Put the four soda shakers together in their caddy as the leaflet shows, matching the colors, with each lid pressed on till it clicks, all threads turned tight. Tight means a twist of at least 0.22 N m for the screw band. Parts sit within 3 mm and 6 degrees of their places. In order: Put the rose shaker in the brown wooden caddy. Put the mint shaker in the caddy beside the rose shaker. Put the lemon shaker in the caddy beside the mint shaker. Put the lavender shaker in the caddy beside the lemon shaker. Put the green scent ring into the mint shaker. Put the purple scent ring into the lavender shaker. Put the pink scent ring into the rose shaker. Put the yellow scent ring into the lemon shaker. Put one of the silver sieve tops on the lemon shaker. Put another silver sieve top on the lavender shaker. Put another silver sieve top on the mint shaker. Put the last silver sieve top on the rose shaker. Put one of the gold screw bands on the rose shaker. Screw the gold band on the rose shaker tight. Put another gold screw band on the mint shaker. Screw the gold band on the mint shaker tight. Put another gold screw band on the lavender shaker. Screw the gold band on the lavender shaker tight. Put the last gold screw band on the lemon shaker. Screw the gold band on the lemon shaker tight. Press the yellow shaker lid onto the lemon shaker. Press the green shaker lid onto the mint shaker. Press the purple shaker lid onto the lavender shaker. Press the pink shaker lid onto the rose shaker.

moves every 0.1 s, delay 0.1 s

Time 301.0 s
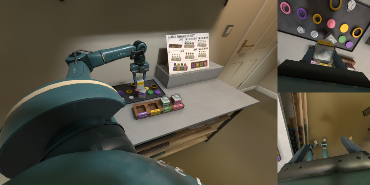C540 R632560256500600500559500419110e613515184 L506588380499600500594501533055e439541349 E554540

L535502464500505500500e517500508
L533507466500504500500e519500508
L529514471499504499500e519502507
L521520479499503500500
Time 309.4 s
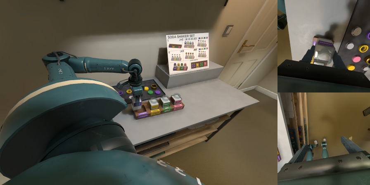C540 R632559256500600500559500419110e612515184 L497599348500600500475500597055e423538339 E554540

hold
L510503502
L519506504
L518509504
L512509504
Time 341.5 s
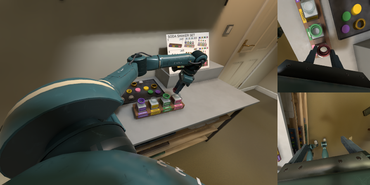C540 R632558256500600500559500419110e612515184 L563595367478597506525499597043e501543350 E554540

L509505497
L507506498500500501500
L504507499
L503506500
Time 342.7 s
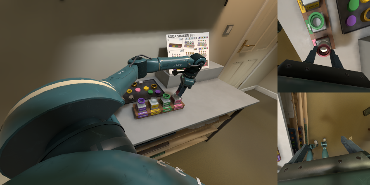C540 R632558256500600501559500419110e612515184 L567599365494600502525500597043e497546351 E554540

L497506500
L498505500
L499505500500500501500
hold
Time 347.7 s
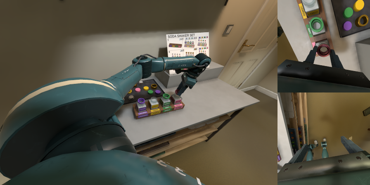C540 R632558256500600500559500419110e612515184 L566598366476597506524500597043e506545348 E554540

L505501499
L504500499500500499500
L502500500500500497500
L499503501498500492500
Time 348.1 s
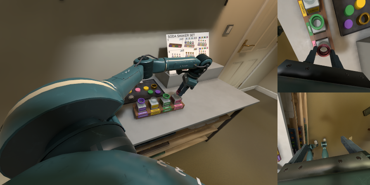C540 R632559256500600500559500419110e612515184 L568598365478597506524499597043e506545347 E554540

L497505500496500487500
L496505500496500487500
L496506501497500490500
L498505500498500495500
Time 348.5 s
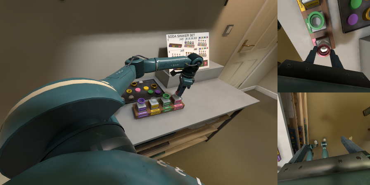C540 R632558256500600501559500419110e612515184 L567599366497600501524499597043e495547352 E554540

hold
L499504500
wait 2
L499499500
L498494500
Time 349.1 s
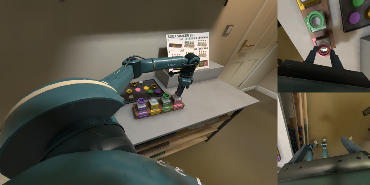C540 R632559256500600500559500419110e612515184 L566599365498600501524500597043e494547352 E554540

L497490501501500504500
L494489502503500509500
L490492503504500513500
L488495503504500514500
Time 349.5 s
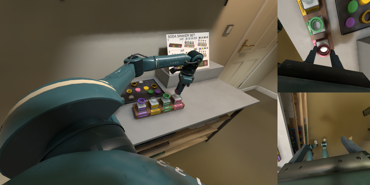C540 R632558256500600500559500419110e612515184 L564595366486599504524499597043e498544351 E554540

L492498502502500509500
hold
hold
hold
L505503498500500501500
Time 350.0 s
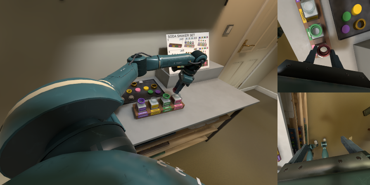C540 R632558256500600500559500419110e612515184 L562594367478597506524500597043e500543350 E554540

L508506497501500502500
L508508498501500502500
L506508499501500501500
L503507499
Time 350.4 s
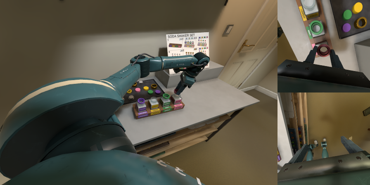C540 R632559256500600500559500419110e612515184 L565597366476597507524499597043e505544348 E554540

L503506499
L504503499
L506501499
hold
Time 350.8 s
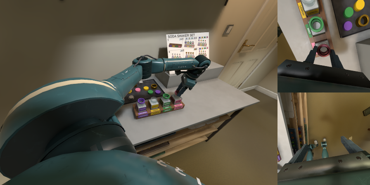C540 R632558256500600500559500419110e612515184 L566599365476597507524499597043e507545347 E554540

L501501499499500498500
L499503500497500492500
L498505500496500487500
L498505501497500486500
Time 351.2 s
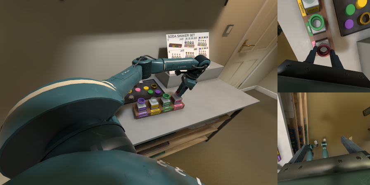C540 R632559256500600500559500419110e612515184 L567600366483599505524499597043e500546350 E554540

L498504500497500488500
hold
hold
L500500500500500500500
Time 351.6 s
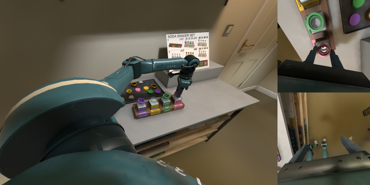C540 R632558256500600500559500419110e612515184 L566601365497600501524499597043e494548352 E554540

hold
hold
hold
L500500501500500500512
hold
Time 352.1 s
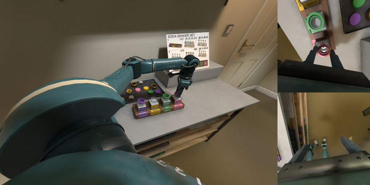C540 R632558256500600500559500419110e612515184 L566601366497600501524499597043e494548352 E554540

hold
hold
hold
hold
L498491500
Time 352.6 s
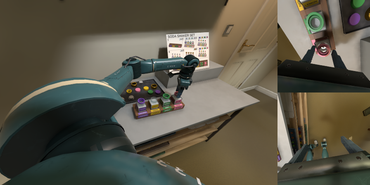C540 R632558256500600500559500419110e612515184 L566601366497600501524499597055e494548352 E554540

L493483502500500500503
L478482509
L463487515500501500500
L452495520
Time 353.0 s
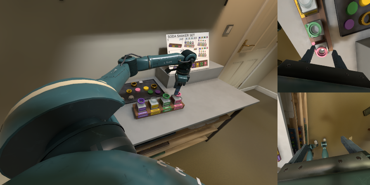C540 R632559256500600500559500419110e612515184 L557594370497600502524499597058e485545354 E554540

L447503522499501500500
L446510522499501500500
L447513522499501499500
L447516522499501499500
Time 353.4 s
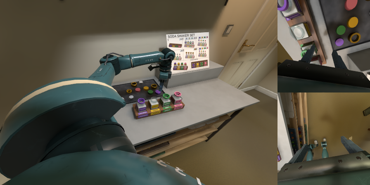C540 R632558256500600500559500419110e612515184 L533597379498600501526499597058e463546355 E554540

L448518521500501500500
L449519521500502500500
L449519521
L448520522
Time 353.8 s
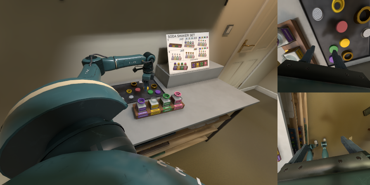C540 R632558256500600500559500419110e612515184 L510605389499600501528500596058e446545351 E554540

L449520522500501499500
L450520521
L454518519500501500500
L464514514500501500500
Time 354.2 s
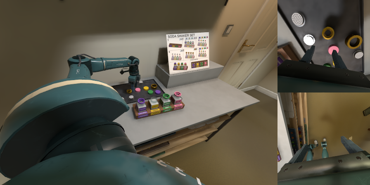C540 R632558256500600500559500419110e612515184 L488614398499600500530500595058e436544347 E554540

L475509510500501500500
L487505505
L496502502500500500500
hold
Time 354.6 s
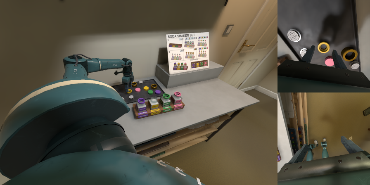C540 R632558256500600500559500419110e612515184 L481617401500600500531500595058e434543346 E554540

hold
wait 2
L501507499
L501513499
L500514500
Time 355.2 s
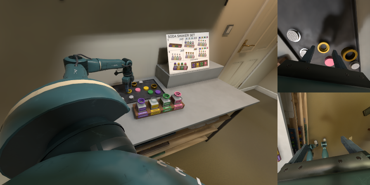C540 R632558256500600500559500419110e612515184 L481619401500600500531500595058e435544346 E554540

L499512500
L500507500
hold
hold
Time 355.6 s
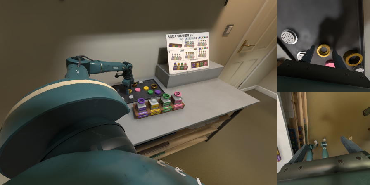C540 R632558256500600500559500419110e612515184 L481623401500600500531500595058e435544347 E554540

L500500500500500499472
hold
L500500500500500500500
hold
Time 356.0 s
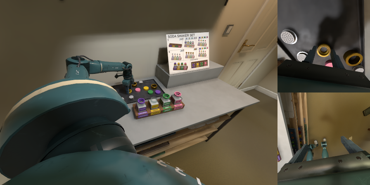C540 R632558256500600500559500419110e612515184 L481623401500600500531500595043e435544347 E554540

L500498499500500500490
L502490497500500500490
L506480493500500500490
L515473484500500501500
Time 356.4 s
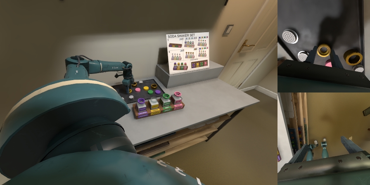C540 R632558256500600500559500419110e612515184 L482620400500600500531500595042e434543346 E554540

L523470475500501502500
L528471469501502503500
L530474467501502504500
L531475466501502505500
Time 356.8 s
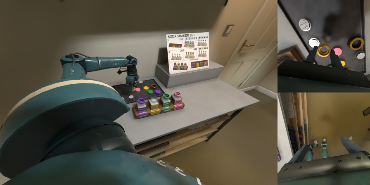C540 R632558256500600500559500419110e612515184 L492607388497600502532499595042e433542346 E554540

L532476465501502506500
L533478464501502506500e521502511
L533482463501502505500e526501512
L534487463502502505500e530503512
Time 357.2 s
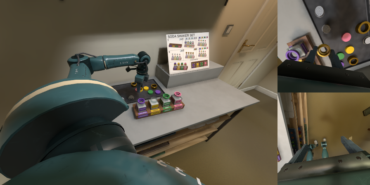C540 R632559256500600500559500419110e612515184 L507597373489599505535499594042e442543350 E554540

L533493463502502506500e535506512
L528498470501502506500e534505510
L520502479501501505500
L510502489
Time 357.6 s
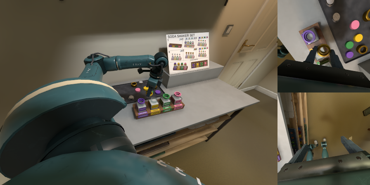C540 R632559256500600500559500419110e612515184 L520594358481598508538500593042e457545354 E554540

hold
hold
hold
L507505498
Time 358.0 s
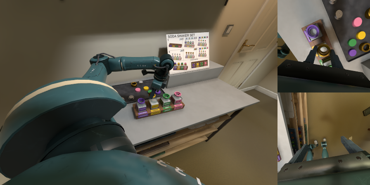C540 R632558256500600500559500419110e612515184 L521595356480598508538500593042e458545354 E554540

L512510496500501501500
L509510497
L504507499
L504503499
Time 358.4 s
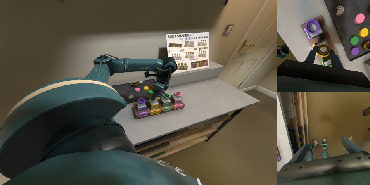C540 R632558256500600500559500419110e612515184 L525598355479597508538500592042e462547355 E554540

L505501498
L504500498500500499500
L502501499499500497500
L500503500497500492500
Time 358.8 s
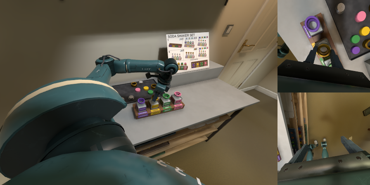C540 R632558256500600500559500419110e612515184 L526599355480598508538500592042e462547355 E554540

L498504501495500487500
L497504501494500487500
L498504501495500489500
hold
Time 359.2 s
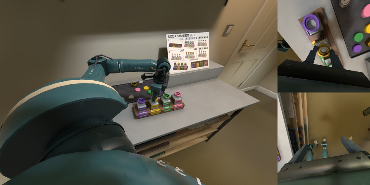C540 R632558256500600500559500419110e612515184 L526600355497600501538500592042e452546353 E554540

hold
hold
hold
L499500500500500500512
hold
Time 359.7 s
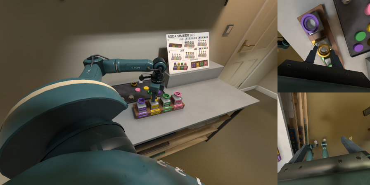C540 R632558256500600500559500419110e612515184 L525601355500600500538500592042e451546353 E554540

hold
hold
hold
hold
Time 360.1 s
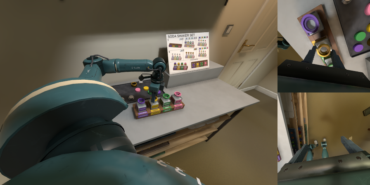C540 R632558256500600500559500419110e612515184 L525601355500600500538500592054e451546353 E554540

hold
hold
L499491501
L495483504500500499495
L483483512
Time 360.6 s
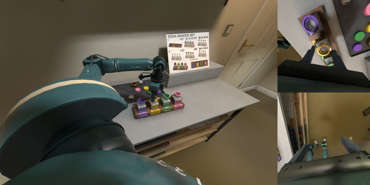C540 R632558256500600500559500419110e612515184 L524597356500600500538500592051e449545352 E554540

L472489519500502500500
L465497524500504500500
L462505526499504500500
L462511527500504500500
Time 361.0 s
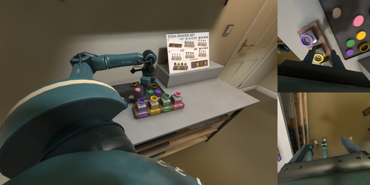C540 R632558256500600500559500419110e612515184 L510595366501600500542500591049e437542348 E554540

L463516526500504500500
L463519525500505500500
L465522525501504500500
L470528521501503500500
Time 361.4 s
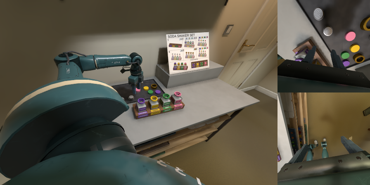C540 R632558256500600500559500419110e612515184 L494603377501600500549500587049e428539342 E554540

L476532517500502500500
L485530510
L494524504
L499513501
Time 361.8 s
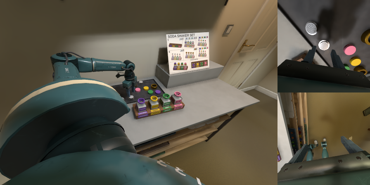C540 R632558256500600500559500419110e612515184 L487616382501600499550500586049e427539342 E554540

hold
hold
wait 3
L501499500
hold
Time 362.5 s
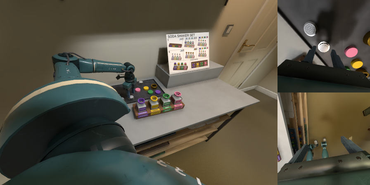C540 R632558256500600500559500419110e612515184 L487617382500600500550500586049e427540342 E554540

hold
hold
L500507500
L500513500501500501500
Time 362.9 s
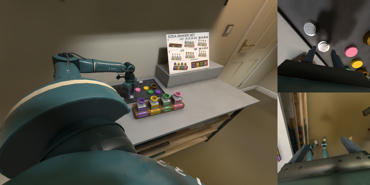C540 R632558256500600500559500419110e612515184 L487618382501600500550500586049e428540342 E554540

L499514500
L499511500
hold
L500501500
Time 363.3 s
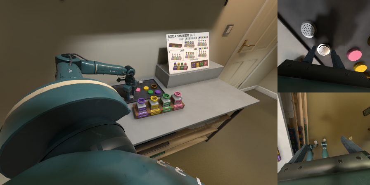C540 R632558256500600500559500419110e612515184 L487622382500600500550500586049e429541343 E554540

hold
hold
L500500500500500500472
hold
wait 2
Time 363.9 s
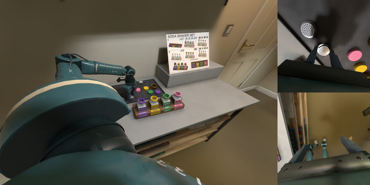C540 R632558256500600500559500419110e612515184 L487622382500600500550500586035e429541343 E554540

hold
hold
L500495500500500500490
L500484500
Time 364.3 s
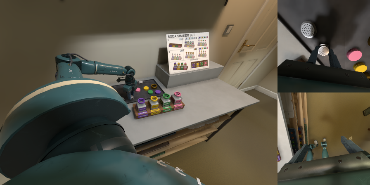C540 R632558256500600500559500419110e612515184 L487622382500600500550500586034e429541343 E554540

L502471498
L506461495
L515459489499499500500
L526463481499497500500
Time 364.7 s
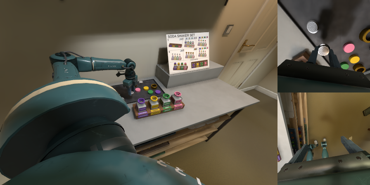C540 R632558256500600500559500419110e612515184 L490606380500600500550500587034e427539342 E554540

L535469474499496500500
L538474472499495500500
L540478470500495500500
L540483469500495500500e528506516
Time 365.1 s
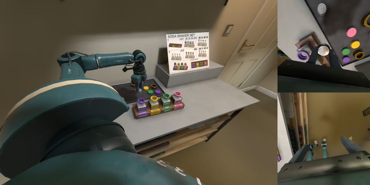C540 R632558256500600500559500419110e612515184 L506594367500600500543500590034e434541346 E554540

L536491473499495500500e528504514
L528500480499497500500e522504510
L517505487e515503506
L507503494
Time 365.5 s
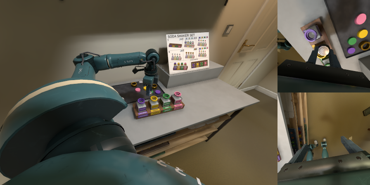C540 R632559256500600500559500419110e612515184 L518593358500600500539500592034e444543351 E554540

hold
hold
L500501501500499500500
hold
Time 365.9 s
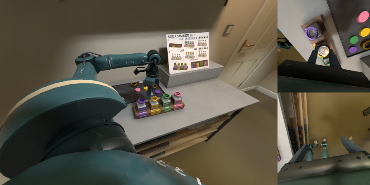C540 R632558256500600500559500419110e612515184 L519593358500600500538500592034e445543351 E554540

L500500500
L504500498
L512501495
L515502494501500501500
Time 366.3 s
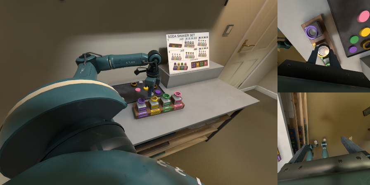C540 R632558256500600500559500419110e612515184 L521593357500600499538500593034e447544352 E554540

L512502495
L508504496
L503507499
L500508500
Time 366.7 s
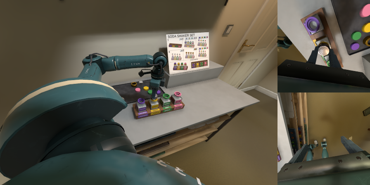C540 R632558256500600500559500419110e612515184 L525595355499600500538500593034e451545353 E554540

L500507500
L500505500
hold
hold
